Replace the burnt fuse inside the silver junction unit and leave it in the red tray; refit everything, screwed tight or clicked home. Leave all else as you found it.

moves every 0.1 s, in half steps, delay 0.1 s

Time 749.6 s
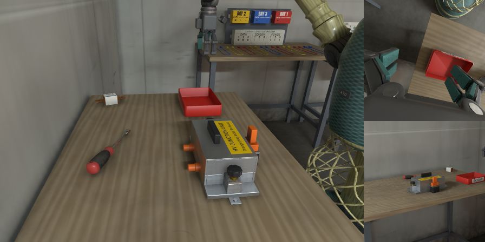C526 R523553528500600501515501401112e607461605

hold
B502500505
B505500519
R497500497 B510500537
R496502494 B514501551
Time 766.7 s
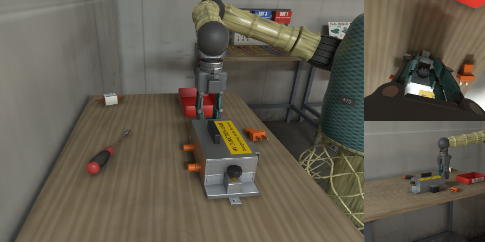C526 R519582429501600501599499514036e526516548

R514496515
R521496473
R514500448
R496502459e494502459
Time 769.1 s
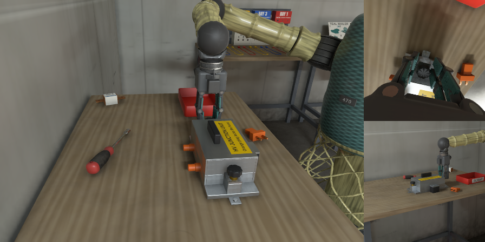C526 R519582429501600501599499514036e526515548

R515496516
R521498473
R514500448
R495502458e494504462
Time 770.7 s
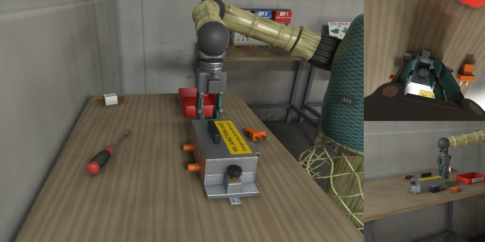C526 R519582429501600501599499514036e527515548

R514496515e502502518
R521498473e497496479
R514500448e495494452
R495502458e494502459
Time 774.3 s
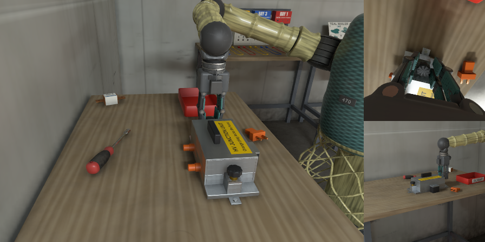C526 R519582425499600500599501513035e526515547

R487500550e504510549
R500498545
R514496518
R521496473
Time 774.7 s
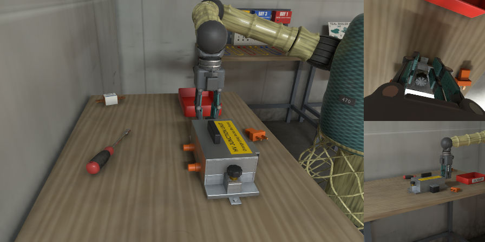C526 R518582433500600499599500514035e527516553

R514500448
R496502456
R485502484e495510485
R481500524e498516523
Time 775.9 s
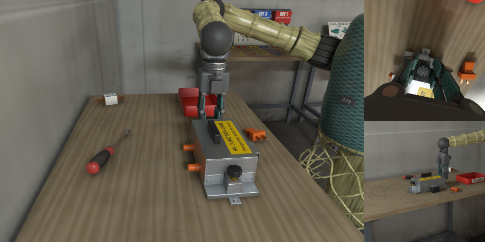C526 R520582425499600500599501513035e526515547

R486502552e505506551
R498500544e506500541
R511496515e504498514
R520496472e497496476
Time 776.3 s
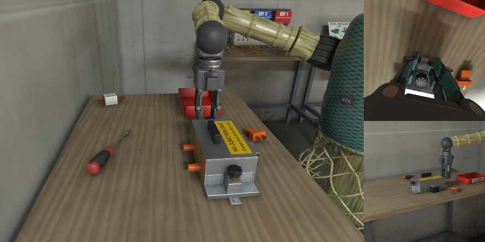C526 R518582433500600499599500514035e527516553

R513500450e493496451
R498502460
R488502486
R484502526
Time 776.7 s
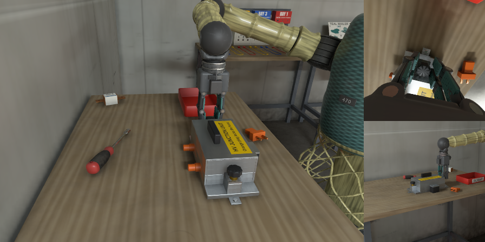C526 R519582425500600500599500514035e526515547

R489502552
R499498543e505506542
R512496514
R517498472
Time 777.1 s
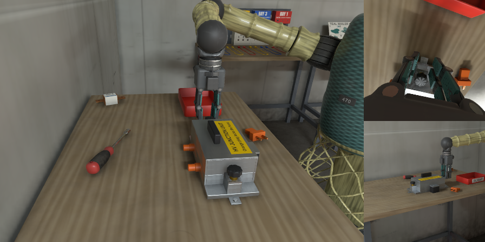C526 R519582433500600499599500514035e527516553

R511500448
R499502459
R487502488
R484502526e500512524
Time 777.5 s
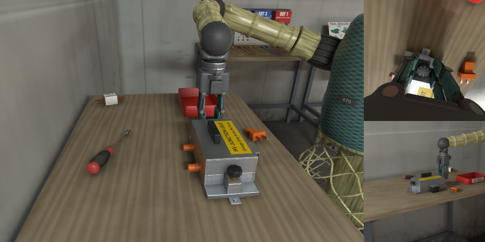C526 R520582425499600500599500513035e527514546

R487502550e503516548
R501500541
R513496512
R520496472
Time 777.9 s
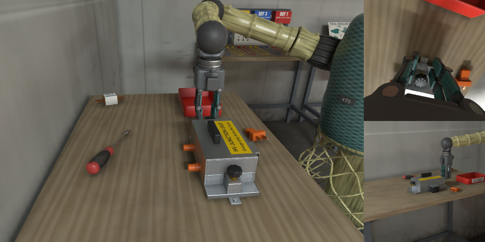C526 R519583433500600499599500514035e527516553

R511500448
R496502459
R487502488
R484500526e500512527
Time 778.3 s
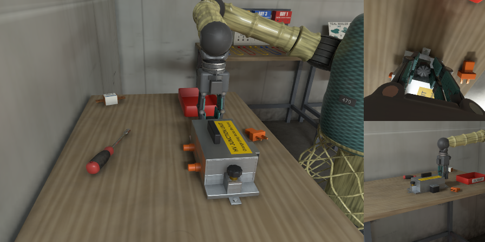C526 R519582425500600500599500514035e527514546

R489500552500500500507e503516551
R494494543e506502541
R502486515e505492518
R509486490
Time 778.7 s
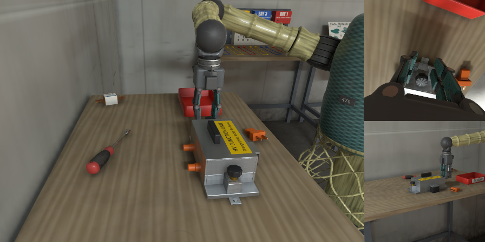C526 R518582433500600500599500514042e527516553

R507492477
R504500474
R503500479
R504498487
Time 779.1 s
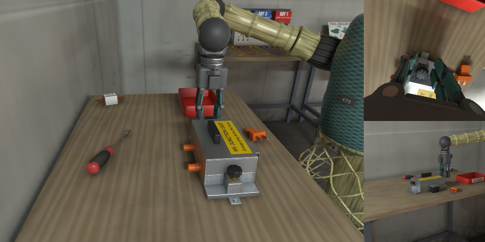C526 R519580429500600500599500514042e527514550

hold
hold
R500500500500500500477
hold
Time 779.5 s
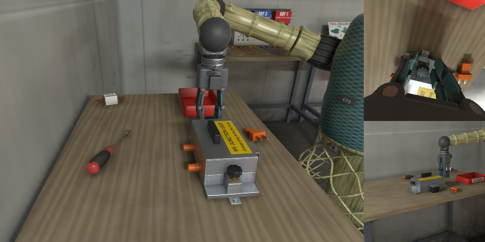C526 R519580428500600500599500514042e527514548

hold
hold
hold
hold
R496500499500470500500e496514502
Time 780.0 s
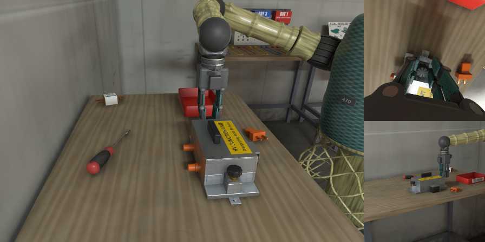C526 R519580428500600500599500514029e527514548

R491500498500444500500
R494498497500458500500
R497492497500484500500
hold
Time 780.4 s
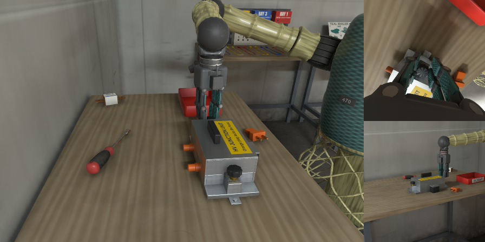C526 R518580427500600500592500539029e526516548

hold
hold
hold
R500476500
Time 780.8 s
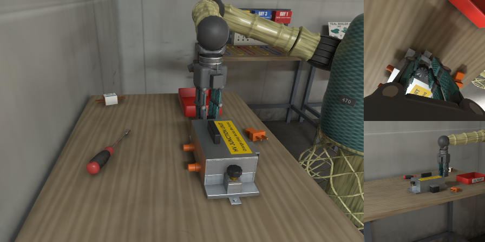C526 R518579427500600500591500541029e526516548

R502454504500502500500e506484508
R500446527500512500500e510482528
R497458551500522500500e513486552
R495492571500528500500e514500569
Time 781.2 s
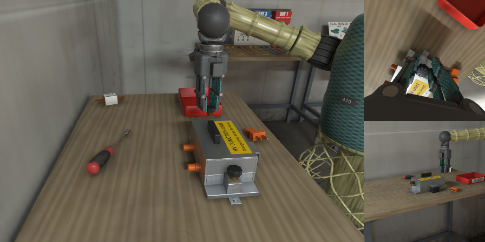C526 R518570431500600500594500535029e528513551

R497532575500530500500e511518574
R496566561501524499500
R496580540501516499500
R498580520500510500500e495534517
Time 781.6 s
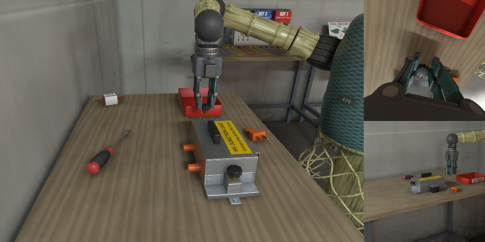C526 R517579445500600500599500516029e530515565

R500568508e493532507
R502548504e494522500
R500530500e497510497
R501512499e499506499
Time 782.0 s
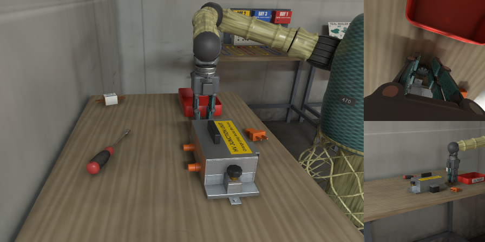C526 R516592447500600500599500513029e529521567

hold
hold
R500500500500500500500
hold
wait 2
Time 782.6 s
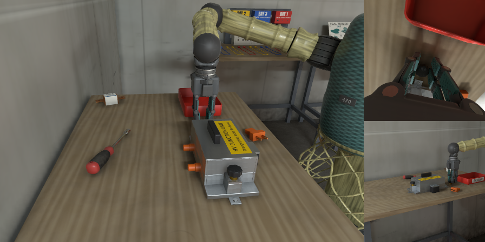C526 R516593447500600499599500513029e529522568

R501500499500500500516
hold
hold
hold
R500498500
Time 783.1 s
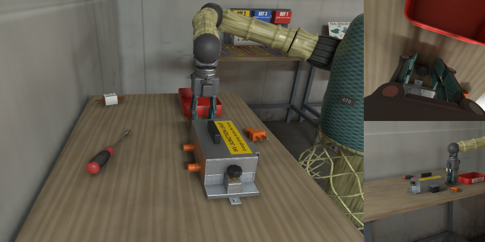C526 R517593447500600499599500513045e529522568

R501478499503500500500
R503454494503500500525
R504430477e503470481
R505416459e500466465
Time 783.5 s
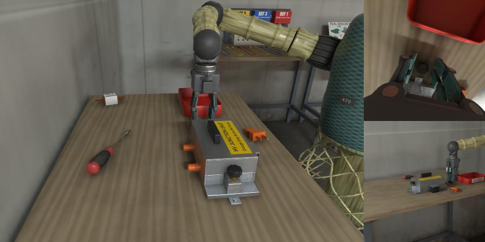C526 R517588447500600500599500513045e529519567

R508422437500500500500e497462444
R511436419e496460424
R514454407e494470411
R512464400e494478405
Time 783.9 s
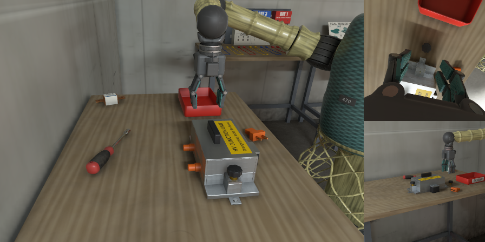C526 R518572434500600500599500513070e529511555

R513474399e496482402
R514482397e499486400
R513488396e502490399
R514494394e506494398
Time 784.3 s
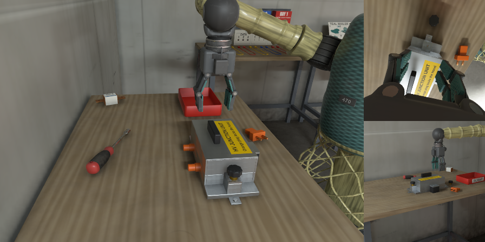C526 R521566413500600501599500513070e528507534

R514498394e510498399
R514500394e513502399
R513500396e516504399
R513500396e520506397
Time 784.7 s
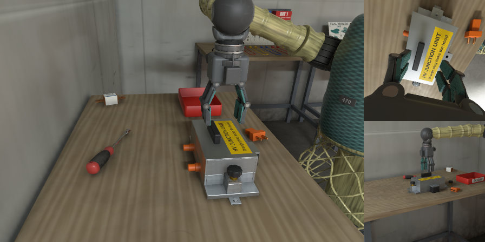C526 R524565390500600501599500513070e530507511

R514502394e524508398
R514504394e529512397
R512514397e532518399
R509526403e533524406
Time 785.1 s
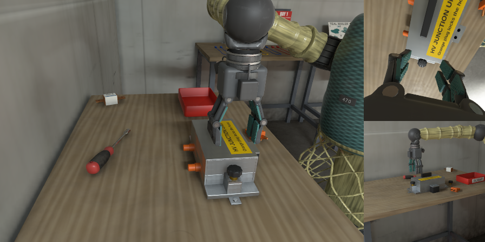C526 R528565367500600501599500513070e536508488

R508536432e522526434
R505538464
R499528489
R498516496
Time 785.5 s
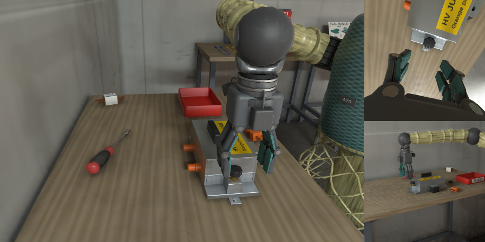C526 R530572352500600501599500513070e541513472

R500508497
hold
R500500500
hold
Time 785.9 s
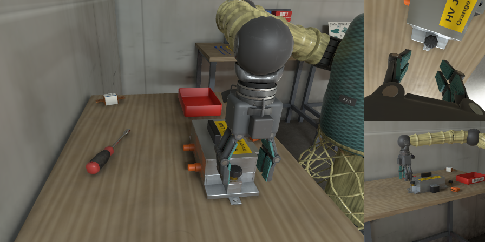C526 R530574351500600500599500513070e541514472

hold
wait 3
R501516501500500500465
R500532503
R500538503
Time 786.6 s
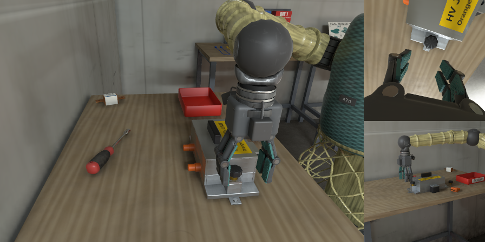C526 R530576351500600500599500513067e541515472

R499532504e492520503
R493520510500498500500
R486508522
R485502540
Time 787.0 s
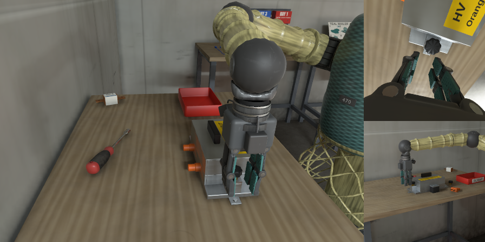C526 R529582353500600500599500514035e539518473

R492502554e476494554
R501502547e481496542
R512502519
R517502478
